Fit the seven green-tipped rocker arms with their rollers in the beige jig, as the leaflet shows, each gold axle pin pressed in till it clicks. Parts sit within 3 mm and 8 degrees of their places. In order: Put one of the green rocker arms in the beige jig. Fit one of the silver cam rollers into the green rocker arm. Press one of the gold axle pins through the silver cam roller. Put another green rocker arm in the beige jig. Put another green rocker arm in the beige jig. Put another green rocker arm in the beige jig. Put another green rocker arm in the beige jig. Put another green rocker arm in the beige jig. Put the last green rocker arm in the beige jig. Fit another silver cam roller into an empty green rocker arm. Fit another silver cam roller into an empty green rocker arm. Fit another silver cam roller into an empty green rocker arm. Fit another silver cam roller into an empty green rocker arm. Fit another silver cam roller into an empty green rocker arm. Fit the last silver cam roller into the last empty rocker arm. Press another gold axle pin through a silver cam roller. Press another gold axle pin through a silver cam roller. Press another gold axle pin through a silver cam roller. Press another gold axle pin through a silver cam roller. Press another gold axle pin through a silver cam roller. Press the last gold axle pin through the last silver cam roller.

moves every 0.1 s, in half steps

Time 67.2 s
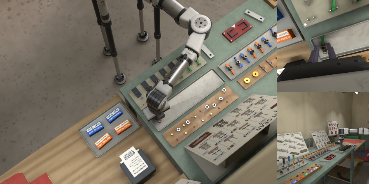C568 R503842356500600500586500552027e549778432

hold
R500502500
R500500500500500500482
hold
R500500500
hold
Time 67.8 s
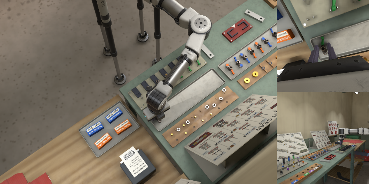C568 R503843356500600500586500552027e549778432

hold
hold
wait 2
R500484500
R498466501
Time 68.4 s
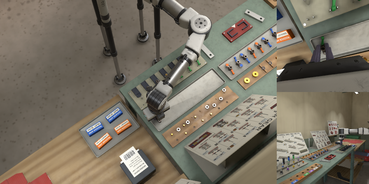C568 R503842356500600500586500552016e549778432

R498458505500498500500
R493464511500492500500e505476502
R490474514500472500500e506480504
R489480515502448499500e506488504
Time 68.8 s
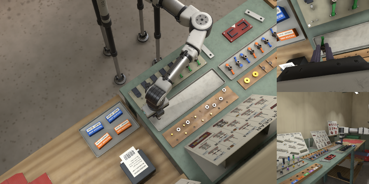C568 R502835357500600500581500558016e549774433

R489486517503428501500e506496504
R487490518502416499500e504496505
R486494520500410500500e507496506
R484496521500408500500
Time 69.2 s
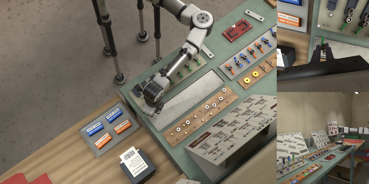C568 R499833361500600500539500592016e550773434

R486496520500408500500
R486498520502408499500
R486500520502408499500
R486500520502408499500
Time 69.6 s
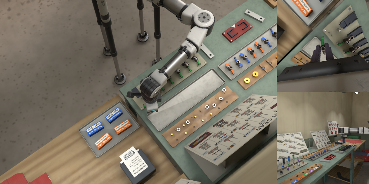C568 R497832364500600500485500599016e551774435

R486498520502408499500
R486498520502408499500
R486500520502408499500
R486502520499408498500
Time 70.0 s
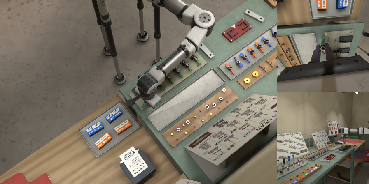C568 R494832368500600500429500570016e552776436

R484500521499408498500
R484500521500408500500
R486500520502408499500
R486500520502408499500
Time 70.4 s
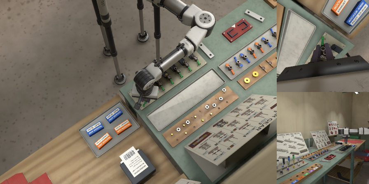C568 R491832373500600500400500506016e553779437

R486500520502408499500
R486500520500412500500
R486502520500430500500
R487504518500452500500
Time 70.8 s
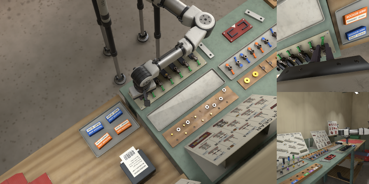C568 R488832376500600500411500454016e553781438

R492506512500474500500
R496508506
R499508503
hold
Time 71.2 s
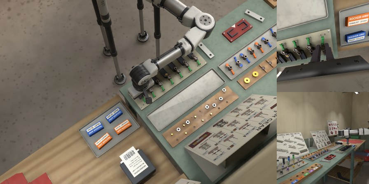C568 R487834379500600500420500441016e553783438

hold
hold
R498504501
R499510503
R499518503
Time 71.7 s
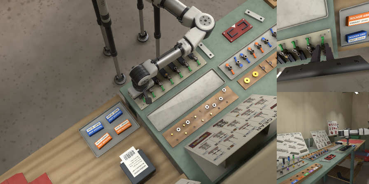C568 R486835379500600500419500441016e553784438

R500522500
R500524500
R498524501
R500518500
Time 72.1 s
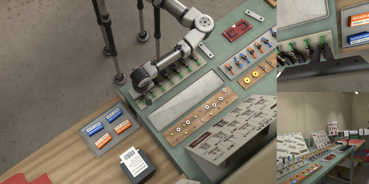C568 R486839379500600500419500441016e553786439

R500510500
hold
hold
R498500501500498500515
R498500501500500500511
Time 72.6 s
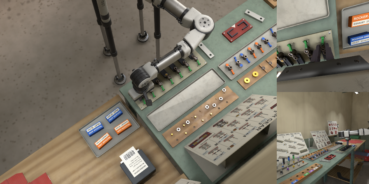C568 R486841379500600500420500440016e553787439

R498500501500500500500
R500500500
R502498499
R504484500
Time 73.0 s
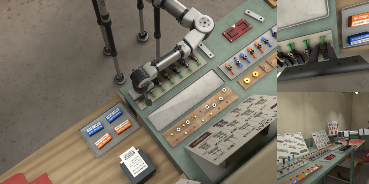C568 R486841379500600500420500440027e553787439

R513470501
R547468506e523478528
R583474510500502500497e539480552
R609486513500502500507e545486569
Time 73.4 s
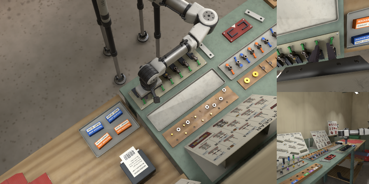C568 R497835380500600500419500441024e557783444

R616494512e543496574
R620500513500502500500e539494575
R620500513500504500500
R620500513
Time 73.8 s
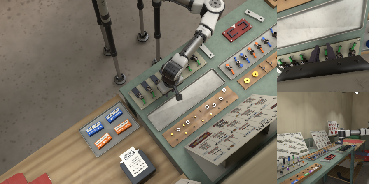C568 R521835383499600500418499443024e565783459

R618500513500504500500
R618500513e518490555
R620500513499504498500
R620500513
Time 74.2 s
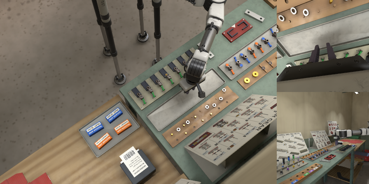C568 R545834386500600500417500445024e569782471

R618500513500504500500
R620500513e507492530
R620500513e505490526
R616504512499502498500e504488518
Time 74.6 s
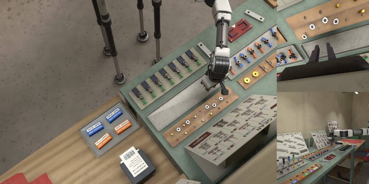C568 R569834388499600500416499446024e571781477

R603510513499504498500
R578514509
R549516505
R522516500
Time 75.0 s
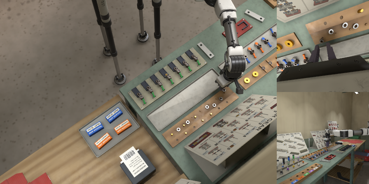C568 R583837390500600500415500448024e571781479

R506514500
R500508500
R500504500
hold
R500502500500502500500
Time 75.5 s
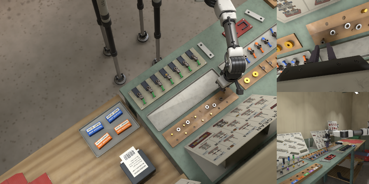C568 R584839390500600500415500447024e571782479

hold
R500500500
hold
R500500500500508500500
R501502497500522500500
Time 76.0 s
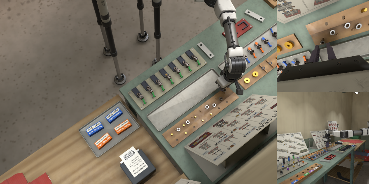C568 R584839390500600500414500450024e571782479

R503504497500532500500
R503504497500536500500
R503510497500530500500e499496498
R502520499
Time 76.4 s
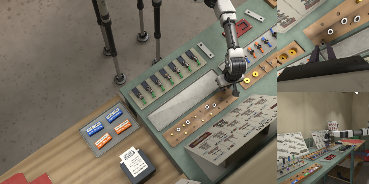C568 R584840389500600500405500470024e571782478

R500524500
R498520501500500500500
R500510500
R500504500
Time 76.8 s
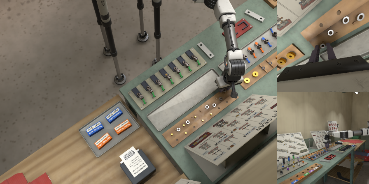C568 R584844389500600500404500472024e571784478

hold
R500500500500500500489
hold
hold
hold
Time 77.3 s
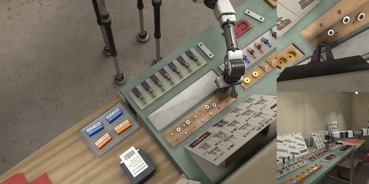C568 R584844390500600500404500472016e571784478

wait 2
R500484500500500500497
R495466504
R481452524500498500500
R463452548500494500500e509478552
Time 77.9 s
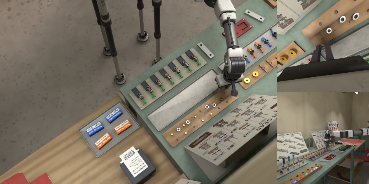C568 R583840390500600500404500472016e571782480

R446466572500490500500e508488574
R434486587500486500500e504500586
R429500595501484502500e500506596
R427500596501482502500
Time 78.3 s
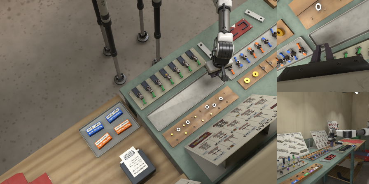C568 R573834405501600500406501465016e572781497

R427500596501482502500
R426500594501482502500
R427502596503482501500e482508584
R427502596503482501500e478508583
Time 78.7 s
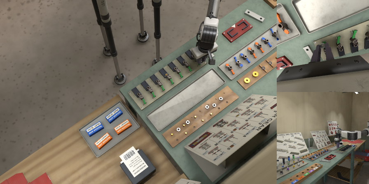C568 R556834426501600499412500452016e570783514

R431508590503482501500e476508577
R438518579501484502500e473514570
R459528551501488502500
R479530525501490502500
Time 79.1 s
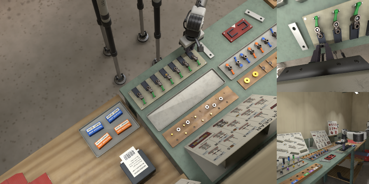C568 R545836440501600500417500444016e565785528

R494526507
R499516503
R500508500
R500504500
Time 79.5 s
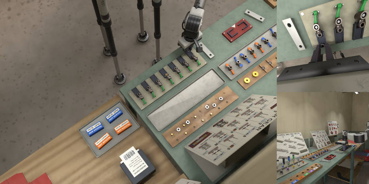C568 R544841442500600500419500441016e564787529

hold
hold
hold
R504502494
R508502488
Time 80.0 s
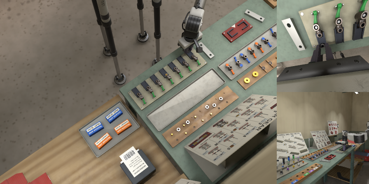C568 R544841442500600500419500441016e564787529

R514502480
R518502474
R521500471
R520500473
